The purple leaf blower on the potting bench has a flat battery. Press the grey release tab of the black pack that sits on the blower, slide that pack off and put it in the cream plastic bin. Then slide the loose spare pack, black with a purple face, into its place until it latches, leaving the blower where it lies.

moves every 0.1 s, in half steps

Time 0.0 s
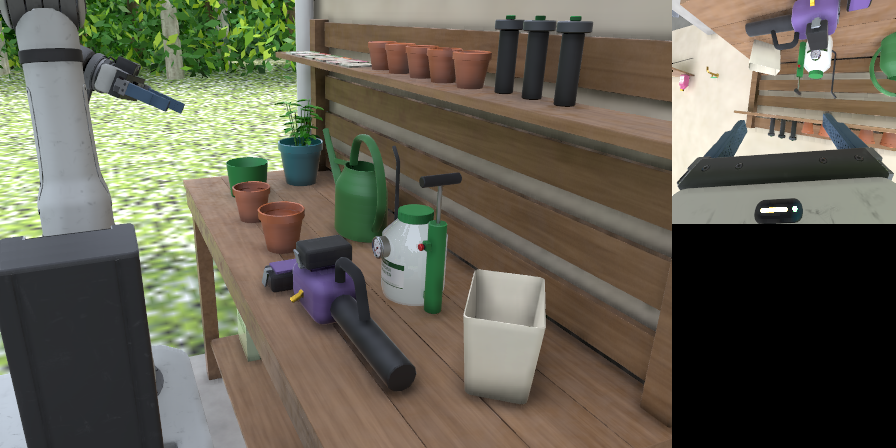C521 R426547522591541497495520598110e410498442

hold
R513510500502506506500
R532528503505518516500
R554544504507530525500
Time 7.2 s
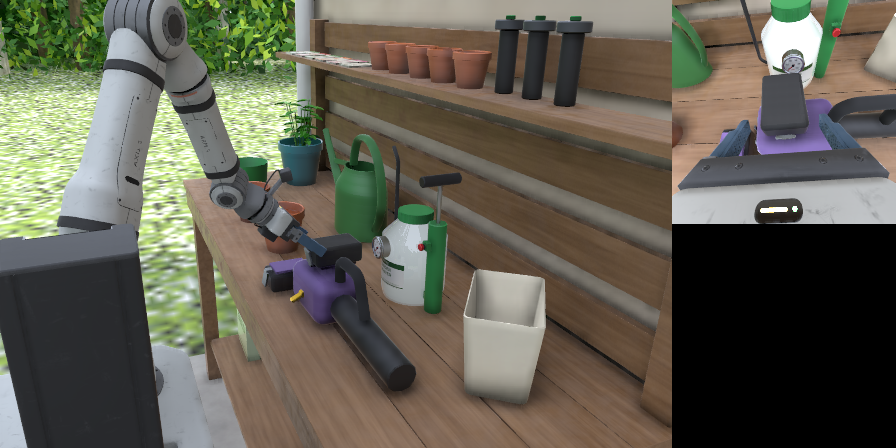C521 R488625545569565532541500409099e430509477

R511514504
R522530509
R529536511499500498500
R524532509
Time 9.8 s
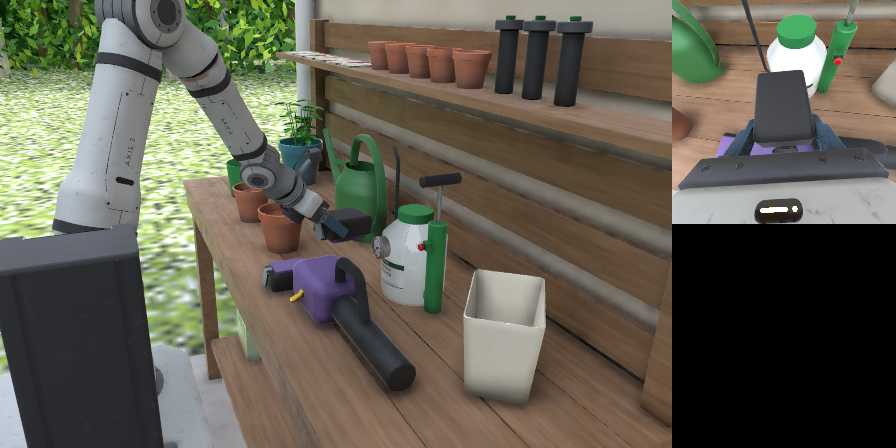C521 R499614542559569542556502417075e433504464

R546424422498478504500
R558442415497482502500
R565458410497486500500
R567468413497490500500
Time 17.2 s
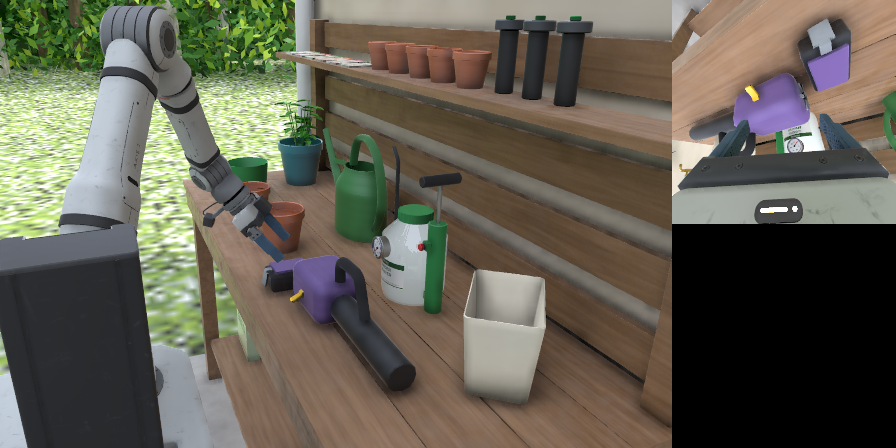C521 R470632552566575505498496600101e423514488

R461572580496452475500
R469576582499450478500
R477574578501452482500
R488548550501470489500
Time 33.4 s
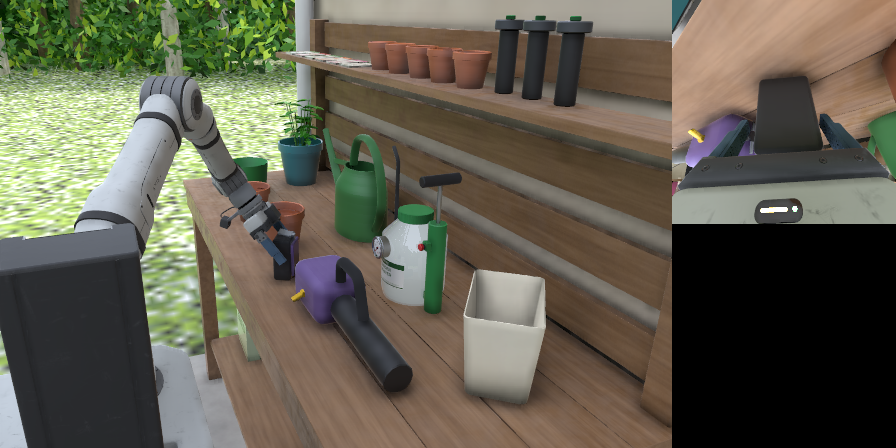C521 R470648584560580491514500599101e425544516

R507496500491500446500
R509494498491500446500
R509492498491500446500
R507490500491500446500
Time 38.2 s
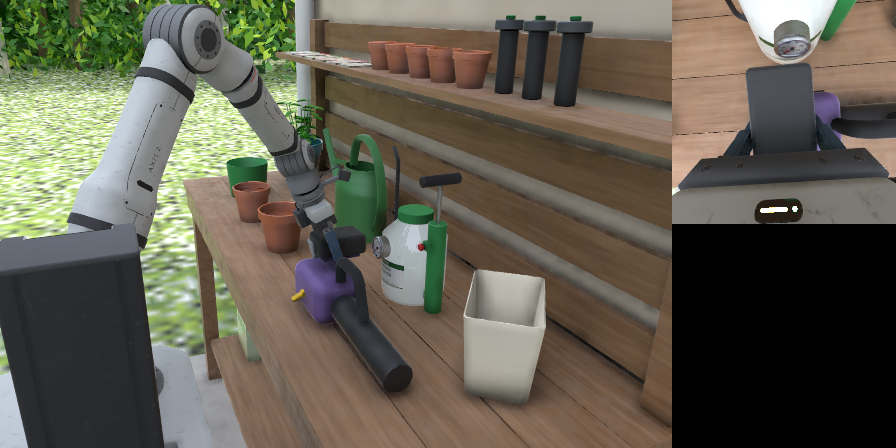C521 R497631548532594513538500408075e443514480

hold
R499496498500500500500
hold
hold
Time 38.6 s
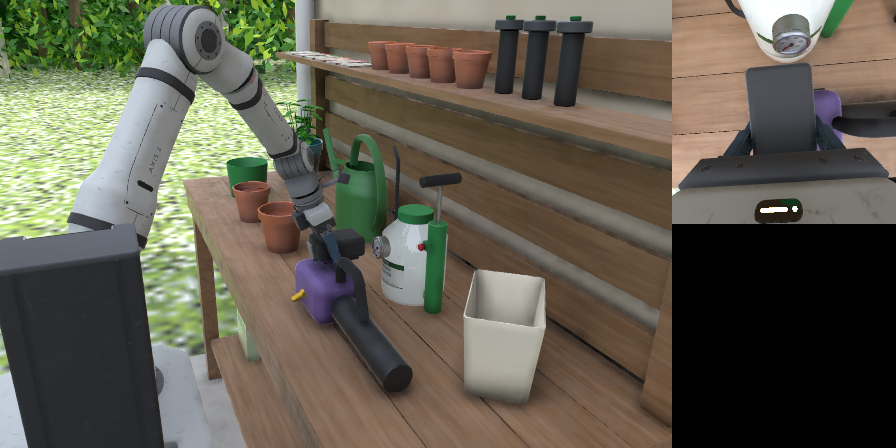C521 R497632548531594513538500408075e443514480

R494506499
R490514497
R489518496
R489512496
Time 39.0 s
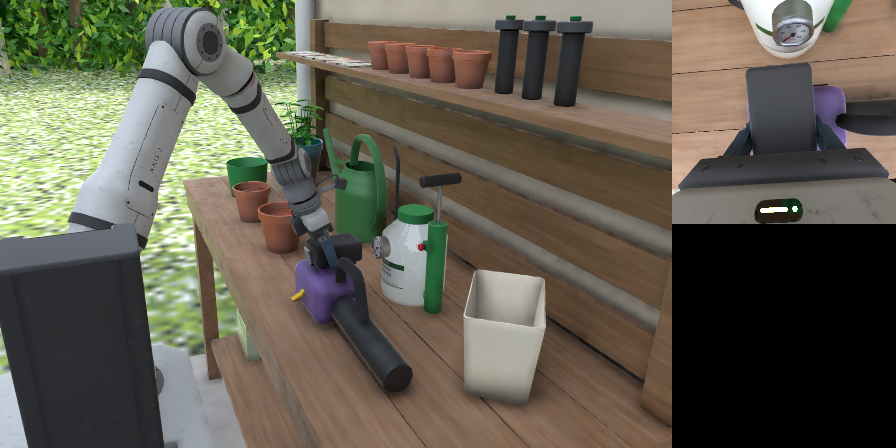C521 R495635548532594513538500408075e443515482

R488506494502502499500
R484504492
R482504493
R482504493500500500500
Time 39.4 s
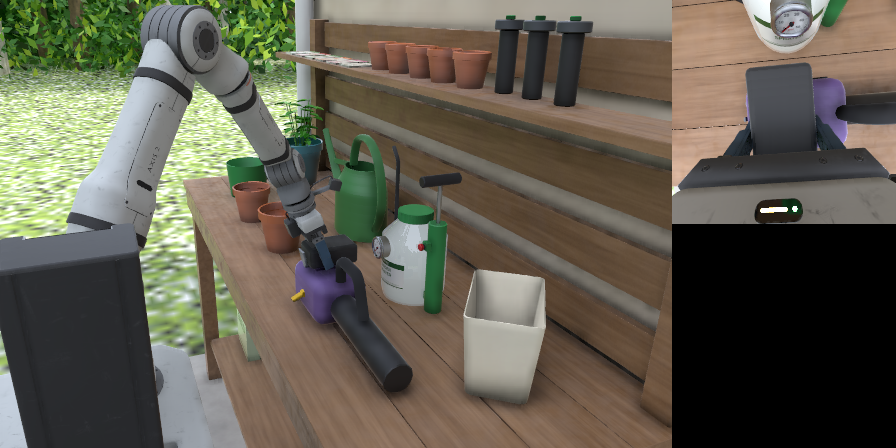C521 R493635547532594513538500407075e442514481

R484504492
R487504493
R496502498
R506502501
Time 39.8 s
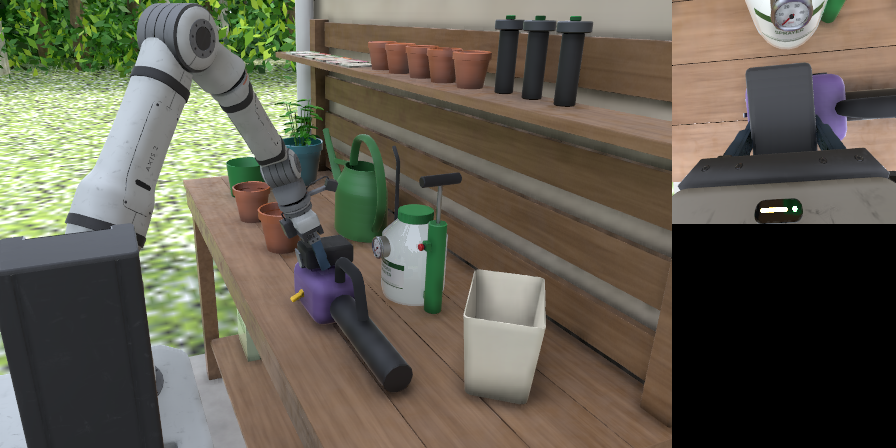C521 R491635546532594513538500408075e441514481

hold
hold
hold
hold
R500496500500500500500
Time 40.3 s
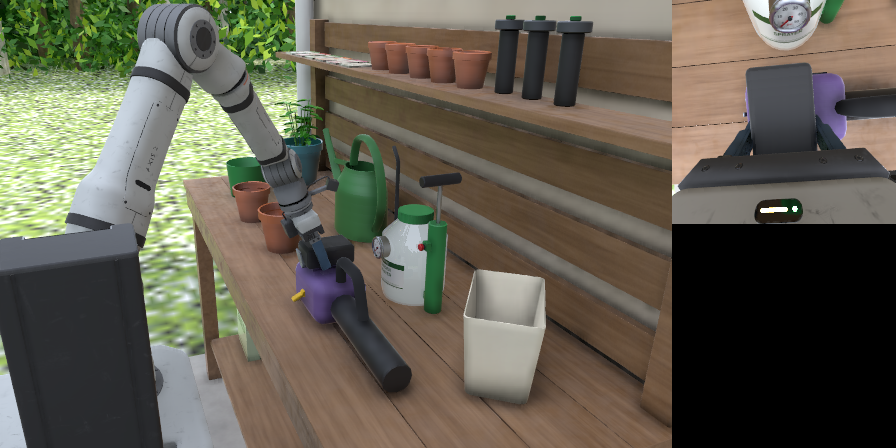C521 R491635546532594513537500407075e441514481

hold
hold
hold
R500500500500500500522
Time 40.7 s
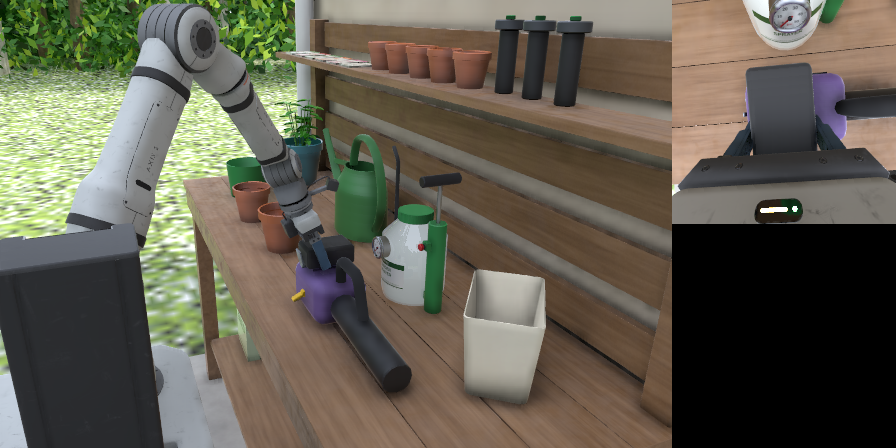C521 R491635546532594513537500407075e441514481

hold
hold
hold
hold
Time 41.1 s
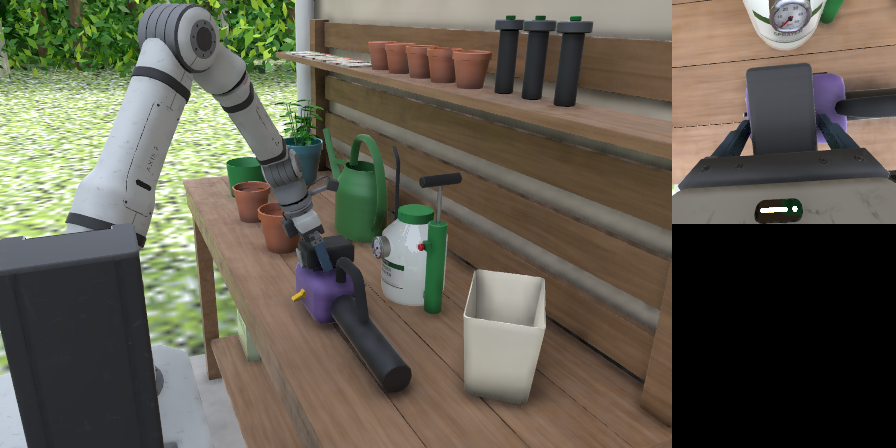C521 R491635546532594513537500407097e441514481

hold
R500494500
R503476500500498500500
R505454504504498499500
R508430504509498498503
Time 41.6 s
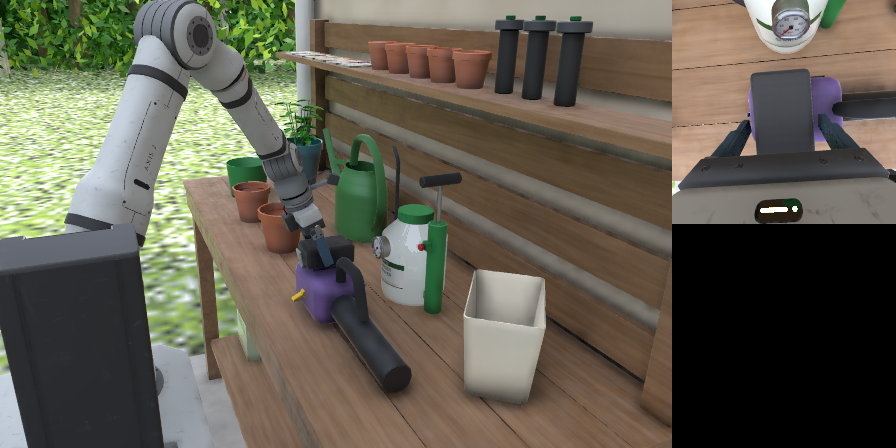C521 R492631546532594514538501407097e440512478

R512412509515496496508
R517404512521494491500
R519404515527492489513
R522404516531490488500
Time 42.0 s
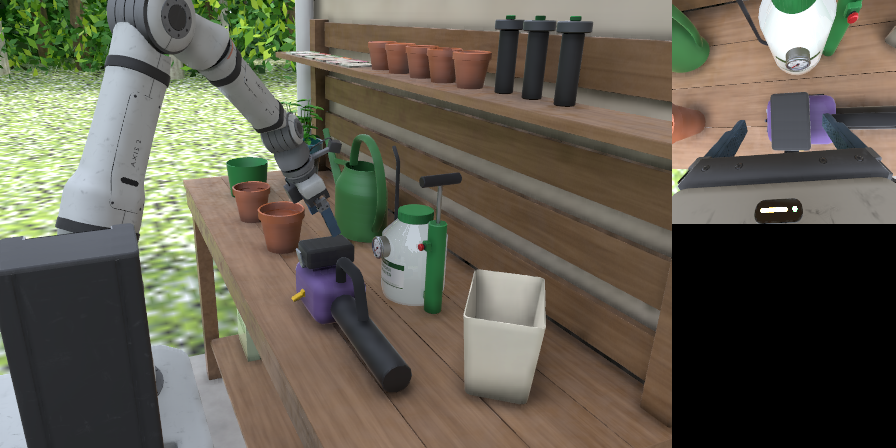C521 R495611549536589529542512410110e435505466

R518418514527492489500
R510454507515496493500
hold
hold
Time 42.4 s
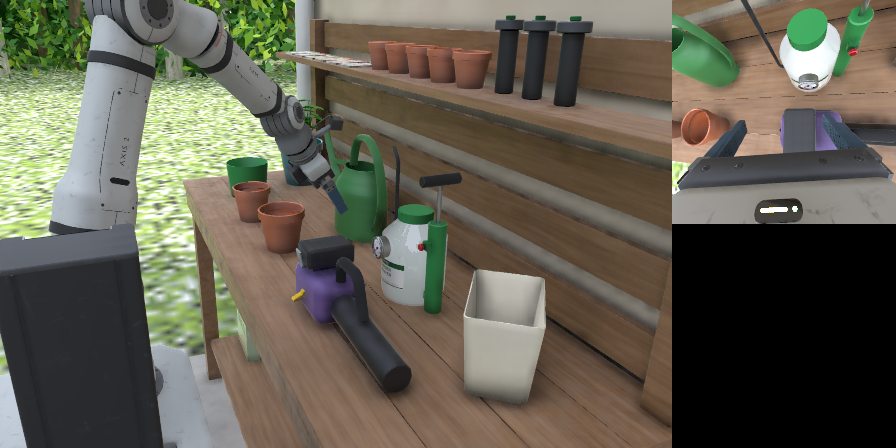C521 R497600551539583541546521414110e432502460

hold
hold
hold
hold
R500502500
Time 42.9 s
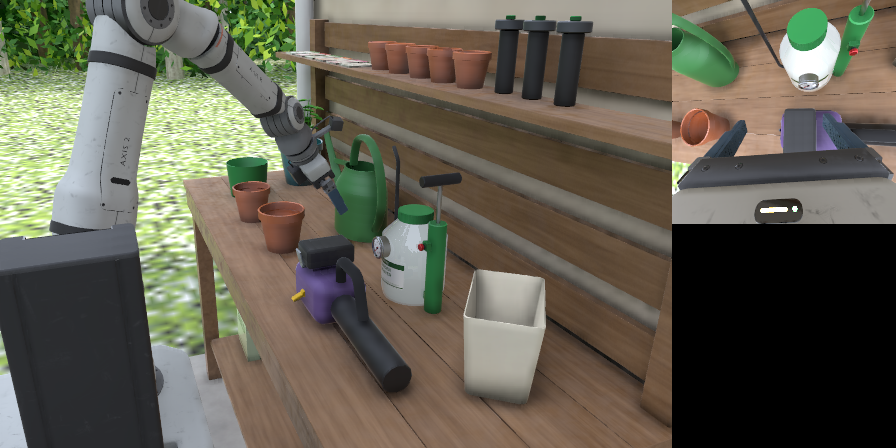C521 R497600551539583541546521414110e432502460

hold
hold
hold
hold
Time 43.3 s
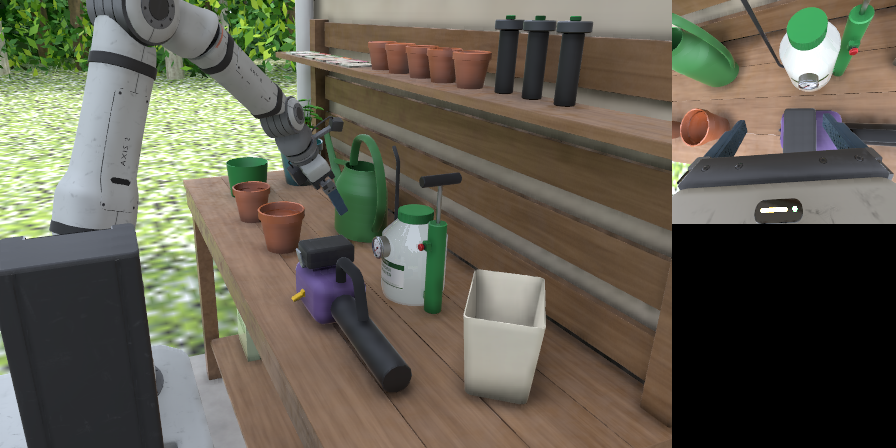C521 R497601551539583541546521414110e432503460

hold
hold
hold
hold
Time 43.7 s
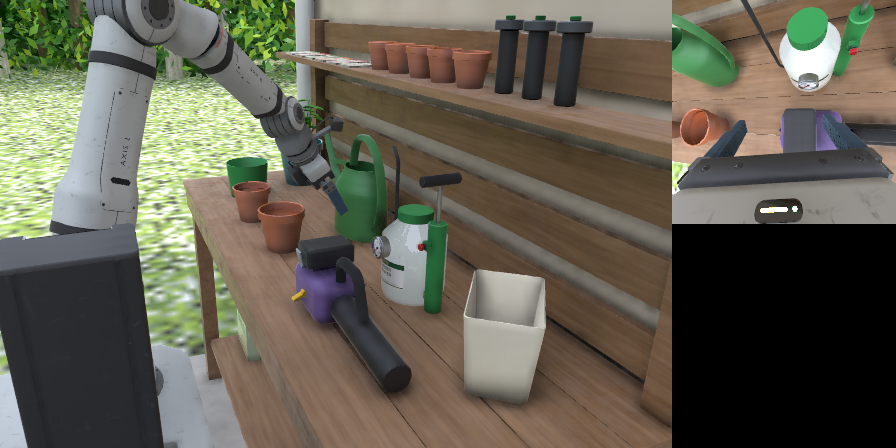C521 R497601551539583541546521414110e432503460

done
